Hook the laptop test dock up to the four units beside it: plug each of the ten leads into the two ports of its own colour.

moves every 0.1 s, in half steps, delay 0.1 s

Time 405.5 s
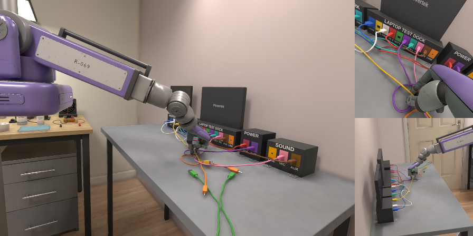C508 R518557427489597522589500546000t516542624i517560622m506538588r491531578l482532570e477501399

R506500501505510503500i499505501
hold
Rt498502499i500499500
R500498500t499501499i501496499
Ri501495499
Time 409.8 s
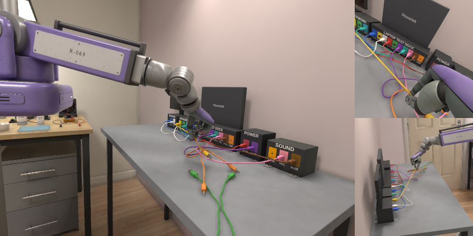C508 R516539413487597521584500554000t518542622i517552620m506533576r492528566l483531557e476487386

R486478492500490500500m501499496r500501497
R492484490m500499496
R496490491502496501500m500500496
hold
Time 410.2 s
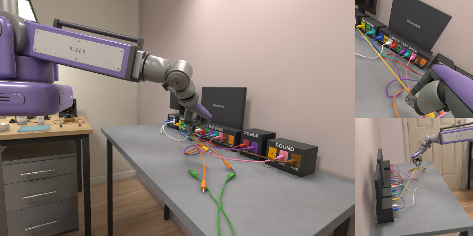C508 R513536413486597520581500558000t518542622i517553620m507532573r492529564l483531556e475484386

hold
hold
hold
hold
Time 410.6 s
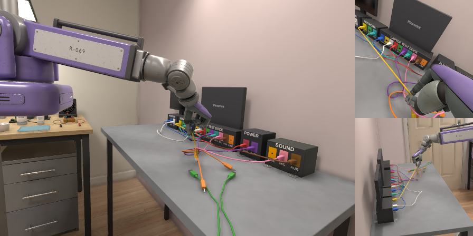C508 R513536413486597520581500559000t518543622i517553620m507533571r492529564l483531556e475483385

R500496496503500502500
R501494503508500505500
R500490507516498512500
R500490512523498517500
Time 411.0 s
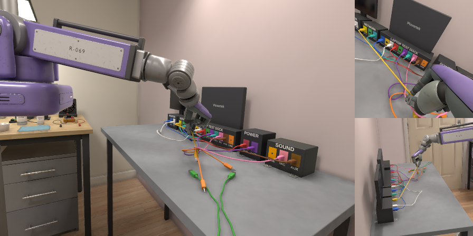C508 R513535414483596524581499559000t518542622i517553620m507533571r492529564l483531556e476484385

R501490510525498520500
R501492510527498521500
R502492508527496521500
R501492506526498519500
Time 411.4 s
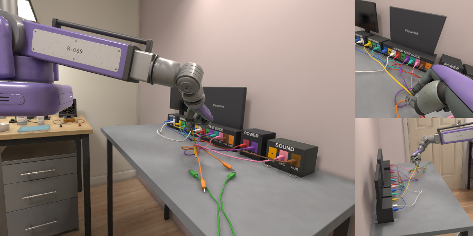C508 R513533417470587539580500560000t518542622i517553620m507533571r492529564l483531556e482486382

R502492504524498518500
R501492503521498515500
R501494503516498512500
R499496502511500509500
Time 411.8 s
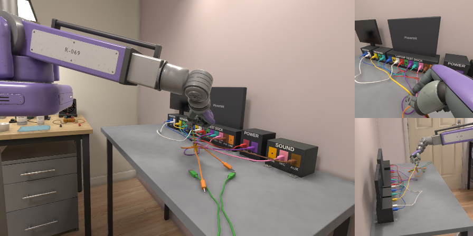C508 R513531418460576552579500562000t518542622i517552620m507533571r492529564l483531556e488490377

R499498502506500506500
hold
hold
hold
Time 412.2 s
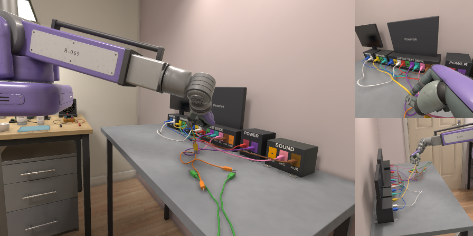C508 R513531419457572554579500562000t518542622i517552620m507533571r492529564l483531556e490491376

hold
hold
hold
R508496503502500501500
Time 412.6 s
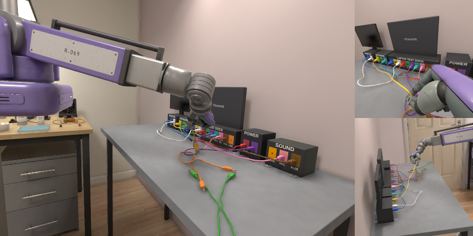C508 R513531419457572554579500562000t518542622i517552620m507533571r492529564l483531556e490491376

R519494507503500502500
R530492512507500504500
R535486515508500505500
R534478517507498504500
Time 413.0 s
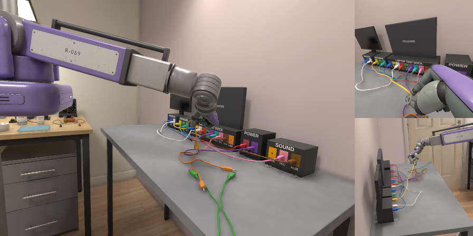C508 R517530420456570556579500562000t518542622i517552620m507533571r492529564l483531556e494492377

R529472518505496503500
R521466515503496502500
R513466513502496501500
R506472509502496501500
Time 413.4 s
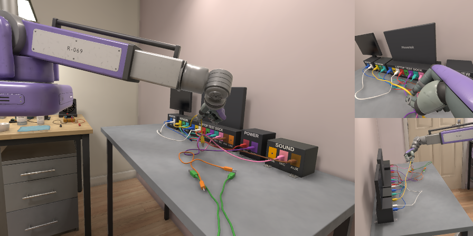C508 R523524424453567557577500564000t518542622i517552620m507533571r492529564l483531556e501489379

R503480507501496498500
R501488503
R499494502
R498498499502500501500
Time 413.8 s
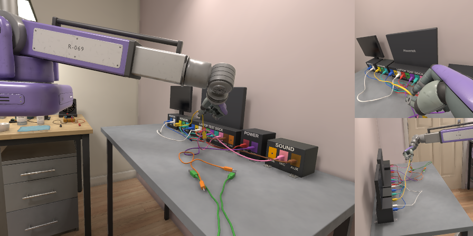C508 R523521425452567556576499565000t518542622i517552620m507533571r492529564l483531556e503486380

R498498499
hold
hold
hold
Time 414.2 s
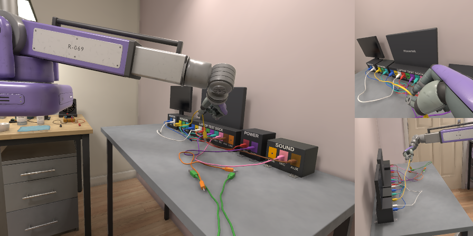C508 R523521425452567557576499565000t518542622i517552620m507533571r492529564l483531556e503486380

hold
hold
hold
R496500502498498499500
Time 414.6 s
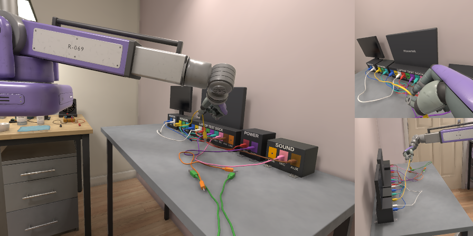C508 R523521425452567557576499565000t518542622i517552620m507533571r492529564l483531556e503486380

R490502513497494498500
R480504525493488496500
R468506539491482492500
R458510549490476489500
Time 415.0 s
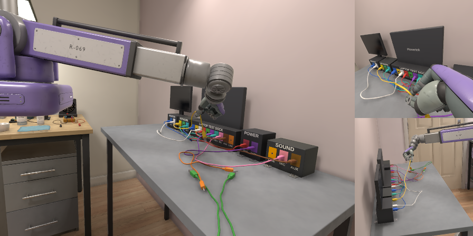C508 R521522428450570552572500570000t518542622i517552620m507533571r492529564l483531556e503485382

R454510554491474487500
R453512556490474486500
R454514554490474486500
R452520550491474485500
